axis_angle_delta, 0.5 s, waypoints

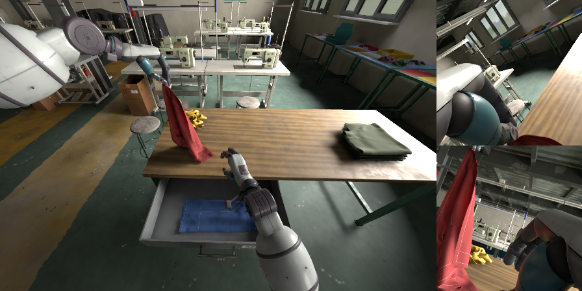R 604 -31 935, 64 37 -67, 71 3 70, 40, tips 21 28 153, 30 88 155, 6 88 154. L 790 221 1240, 28 -24 -93, -69 62 -37, 0, tips 23 -56 152, 27 -69 154, 9 -57 154. Base. Head 0 45. Camera 183 0 1472, 71 0 -71, 0 -100 0

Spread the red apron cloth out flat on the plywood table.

right position: 0.0 -0.1 0.1; rotation: 0.40 0.34 -0.85 2.1; gripper: 4.0; thumb: 0.0 0.0 0.0; index: 0.0 0.0 0.0; middle: 0.0 0.0 0.0
left position: 0.2 -0.8 3.8; rotation: -0.57 -0.60 0.56 3.6; thumb: 0.3 -3.2 -1.7; index: 0.2 2.2 -1.0; middle: -0.2 1.0 -0.6
base: 0.0 0.0 0.0
